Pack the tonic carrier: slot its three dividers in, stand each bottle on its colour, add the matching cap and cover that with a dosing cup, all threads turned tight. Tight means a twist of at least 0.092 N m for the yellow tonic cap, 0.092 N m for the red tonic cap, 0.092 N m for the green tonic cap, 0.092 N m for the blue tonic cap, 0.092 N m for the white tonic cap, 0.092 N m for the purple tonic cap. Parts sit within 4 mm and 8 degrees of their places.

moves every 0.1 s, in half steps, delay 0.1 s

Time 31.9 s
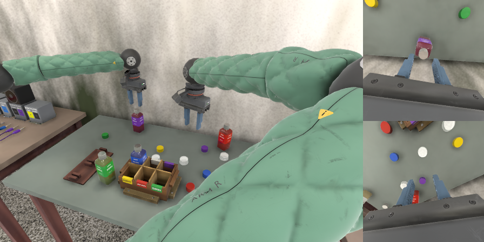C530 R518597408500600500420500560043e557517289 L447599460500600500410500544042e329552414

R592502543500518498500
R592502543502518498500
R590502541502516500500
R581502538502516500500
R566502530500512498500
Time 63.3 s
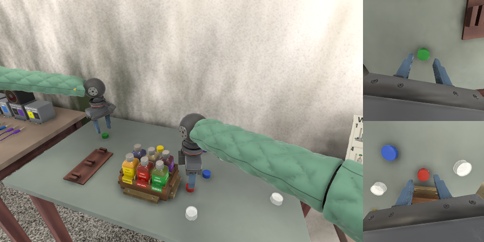C530 R512627364500600500506500400046e578549258 L408627443500600500438500421046e289551407

hold
hold
R498520498
R498542498
R498542498e495494527
R498530498e491478525
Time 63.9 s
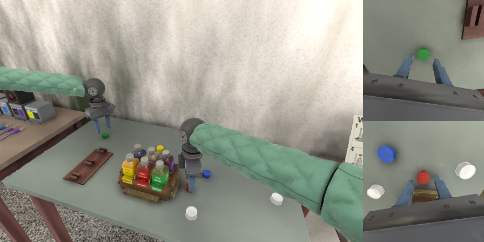C530 R513632364500600500506500400046e578550259 L408627443500600500438500421046e289551407

R498514498
R498502498500500500479
R498496498
hold
hold
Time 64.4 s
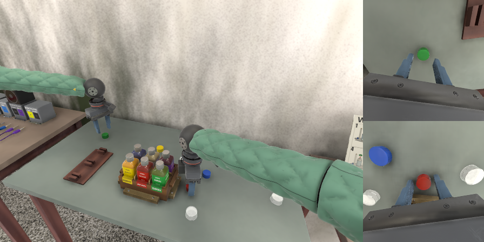C530 R513636364500600500506500400045e577548260 L408627443500600500438500421046e289550407

hold
hold
R498492498
R498474498
R496450498
R492422499500490498500
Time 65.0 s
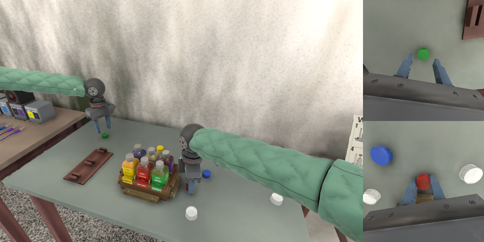C530 R512634364500600500506500400031e577547260 L408627443500600500438500421046e289551407

R484400500500480498500
R474392499500466500500e489466505
R466394498500452500500e488468514
R454408500500436500500e485466526
R444424501500422500500e482464536
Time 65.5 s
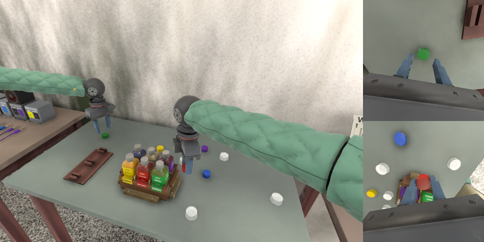C530 R508610364500600500530500405031e575539258 L408627443500600500438500421046e289550407

R434446500500408500500e483470544
R432462500500402500500e484476550
R429470499500398500500e482480555
R427470499500398500500e482482555
R427470499500398500500e483484557
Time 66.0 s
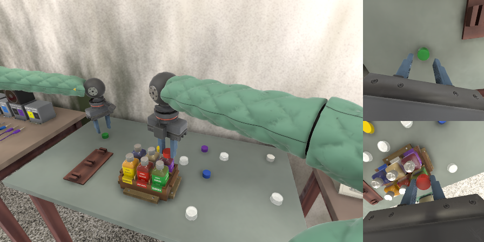C530 R491596364501600500591500458031e571531267 L408627443500600500438500421046e289550407

R431470498500402500500e481484557
R441476499498418502500e484490550
R454482500498436502500e487494542
R474488499500464500500e491498529
hold
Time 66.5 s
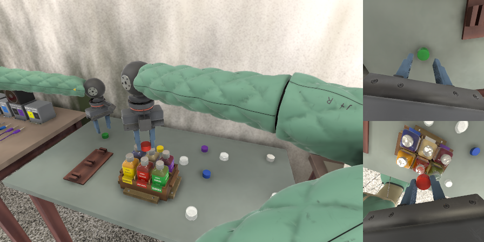C530 R475590364500600500593500537031e566527278 L408627443500600500438500421046e289551407

hold
hold
R496522502
R495546505
R495554505
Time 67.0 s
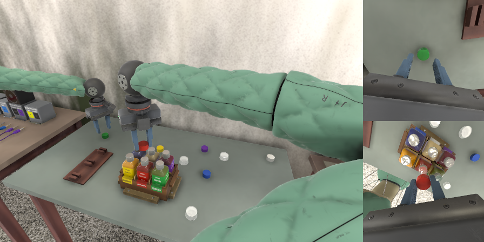C530 R474591365500600500591500542031e566527279 L408627443500600500438500421046e289550407

R497542504
R498532502
R498522498
R498512498
R498502498
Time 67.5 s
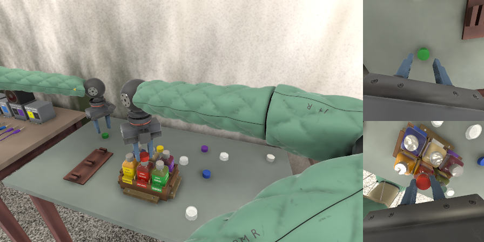C530 R473603366500600500591500542031e566530283 L408627443500600500438500421046e289550407

hold
hold
R498502498
R498506498500506500500e502512514
R498506498500542500500e499502510
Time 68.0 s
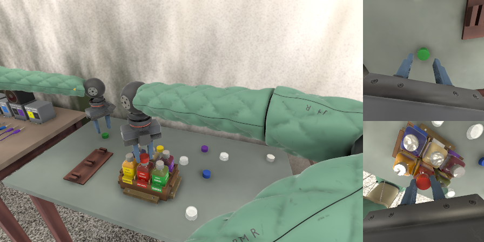C530 R473604366500600500591500541031e566530283 L408627443500600500438500421046e289550407

R498500498500582500500
R498498498500602500500e488478503
R498498498500606500500
R498498498500606500500e487476506
R498498498500606500500
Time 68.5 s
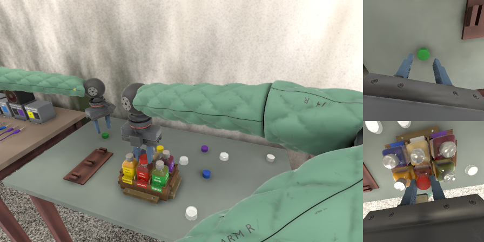C530 R473605366500600500593500464031e565526282 L408627443500600500438500421046e289551407

R498498498500606500500e485472506
R498498498500604498500
R498498500500606498500e481470506
R498496500500606500500
R500496498500606500500
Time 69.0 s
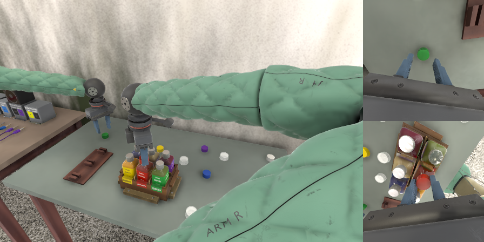C530 R473605366500600500522500402031e560518280 L408627443500600500438500421046e289550407

R498496498502604500500e476464505
R498496498502604498500
R498496500500606500500
R498496500500604500500e471462508
R498496498500606500500
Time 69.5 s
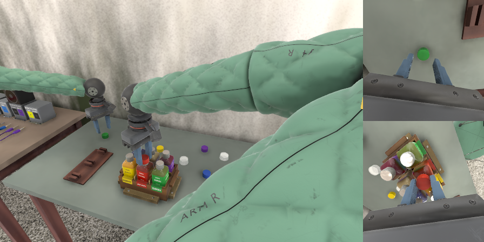C530 R473605366500600500431500427031e554507278 L408627443500600500438500421046e289550407

R498496498500606500500
R500496498500606500500
R500496498500606498500
R498496498500606498500
R498496498502600500500
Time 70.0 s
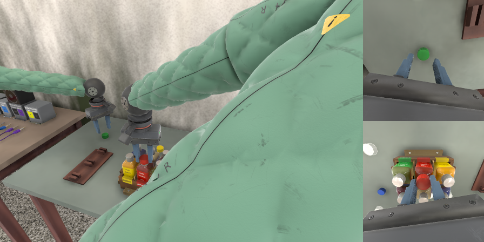C530 R473605366500600499401500517031e543493277 L408627443500600500438500421046e289550407

R498496498502596500500e471478512
R500496498500596500500e492498515
R500498500500596500500e500504514
R500496500500594500500e508512515
R500496498502594500500e506510513
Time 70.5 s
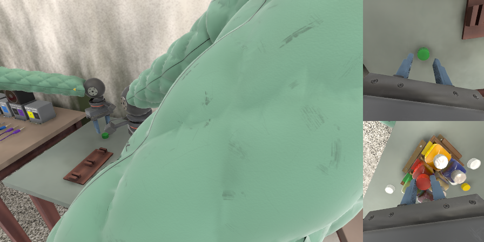C530 R473606366500600499453501588031e536486276 L408627443500600500438500421046e289550407

R500496498502596500500e497502512
R498496498502600500500
R498496498500584500510e458468515
R498496498500546500506
hold
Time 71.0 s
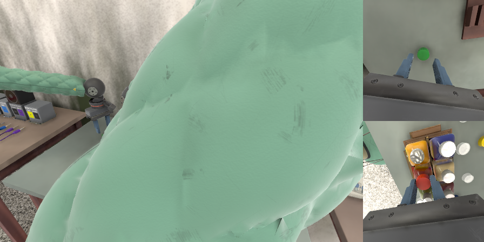C530 R473605366500600499532501595031e531482276 L408627443500600500438500421046e289550407

hold
R500498498502480500500
R500498498502438500500
R500498498500408500500
R500498498500398500500
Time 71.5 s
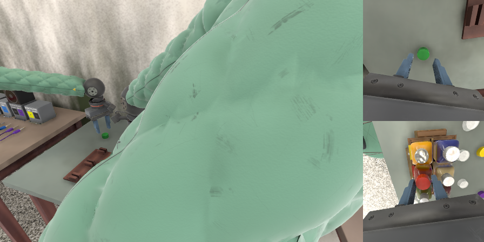C530 R473605366500600500505500600037e535485276 L408627443500600500438500421046e289550407

R500498498500394500500
R500498498500394498500
R498498498500394498500e547560522
R498496498500394500500
R500498498500396500500
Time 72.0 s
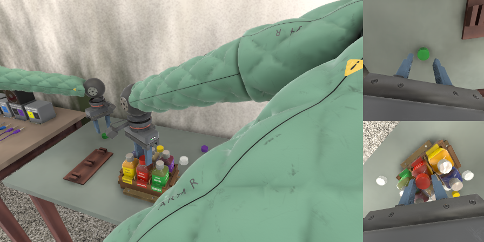C530 R473605366500600500419500559037e549500278 L408627443500600500438500421046e289550407

R500498498500396500500
R498498498500394500500e529550521
R498498498500392500500
R498498498500394500500e523544521
R498496498500396500500
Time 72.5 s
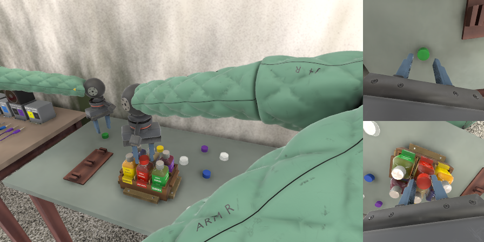C530 R473605366500600500406500465037e558513279 L408627443500600500438500421046e289550407

R498496498500396500500e518540518
R498498498500396498500
R498498498500396498500e514536518
R498498498500394500500
R498498498500394500500e514536516
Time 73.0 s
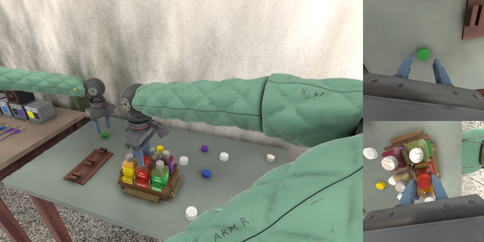C530 R473605366500600500477500403037e563522281 L408627443500600500438500421046e289550407

R498496498500394500500
R498498498500392500500e512532517
R498498498500394500500
R500498498500394500500e510530515
R498496498500396500500
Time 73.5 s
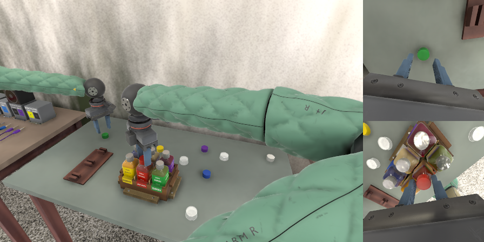C530 R473606366500600500568500427037e566530283 L408627443500600500438500421046e289550407

R498496498500394500500e508530515
R498496498500394500500
R498498498500414500500e506526515
R498498498500456500500
hold
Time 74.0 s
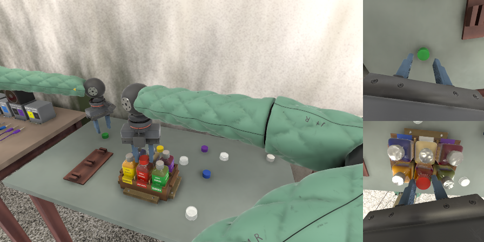C530 R473605366500600500600500505037e568536284 L408627443500600500438500421046e289550407

hold
R498496498502500500489
hold
hold
hold
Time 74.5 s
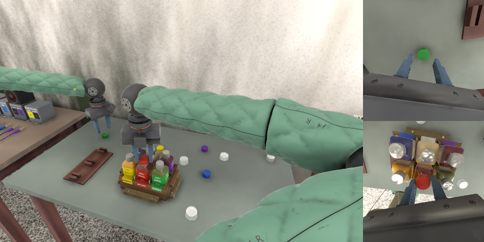C530 R473605366500600500600500507031e569537284 L408627443500600500438500421046e289550407

hold
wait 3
R498498498500544500500
R498498498500588500500e491484507
R498498498500606500500
R498498500500602500500
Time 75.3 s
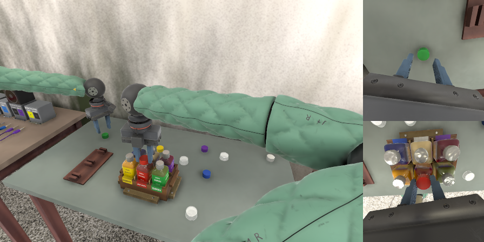C530 R473605366500600500597500476031e568535284 L408627443500600500438500421046e289550407

R498498500500586500500e482460502
R498498498500566500500e480460502
R498498498500556500500
R498498500500554500500
R498498500502552500500
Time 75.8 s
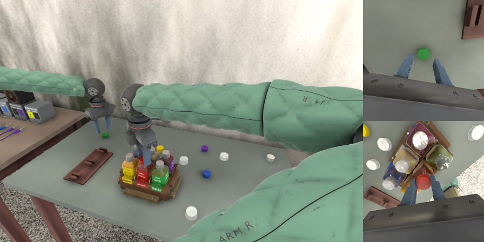C530 R473606366501600500555499417031e564525282 L408627443500600500438500421046e289550407

R498498498502552500500
R498498498502552500500
R498498500500552500500e495494509
R498498500500552500500
R498498500502550500500
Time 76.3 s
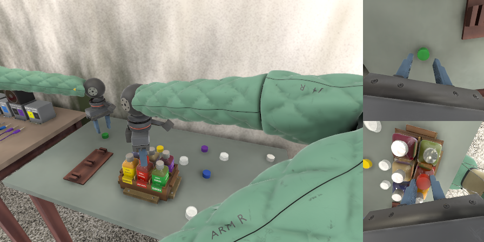C530 R473606366501600499509499400031e562520281 L408627443500600500438500421046e289550407

R498498498502538500500
R498498500502526500500
R498498498500490500500
hold
hold
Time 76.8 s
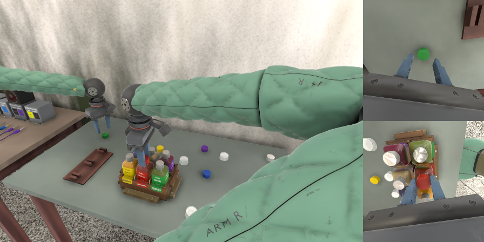C530 R473606366500600500485500401031e561518281 L408627443500600500438500421046e289551407

hold
hold
R498498498500500500510
R498498498500500500508
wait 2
R498486498500500500508
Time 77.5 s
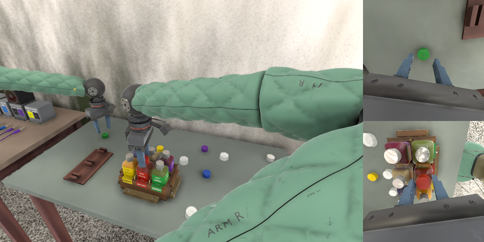C530 R473606366500600500489500401039e561518281 L408627443500600500438500421046e289550407

R498464498
R508444501
R527434507500498500500e506502483
R550450512500496500500e516518480
R575490517500494500500e524536481
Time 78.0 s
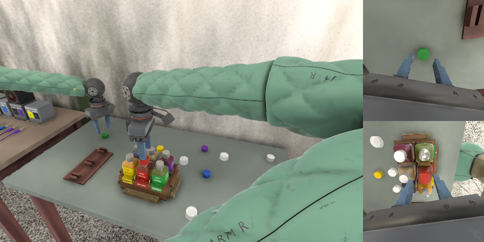C530 R476596366500600500489500401047e561517276 L408627443500600500438500421046e289550407

R591520523500492500500e528548482
R596534525500490500500e529550486
R593542523500492498500e527548489
R589554519500492498500e524548495
R581562518502492498500e520548500
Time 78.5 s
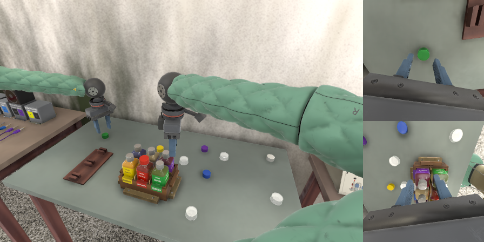C530 R499601373500600499497499400047e569529269 L408627443500600500438500421046e289550407

R577568519502494498500
R577570521500494500500
R577570519500494500500
R566560516502494498500
R550544510502496498500
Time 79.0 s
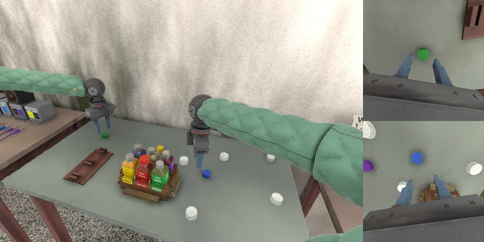C530 R521620378499600499503499400047e574540266 L408627443500600500438500421046e289550407

R529524507
R510508503
hold
hold
R498496498500498500500
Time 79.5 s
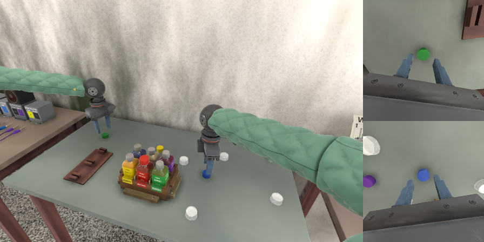C530 R529627380500600500505500400047e575543266 L408627443500600500438500421046e289550407

hold
hold
R498518498e500512520
R498540498e503518522
R498544498e501516524
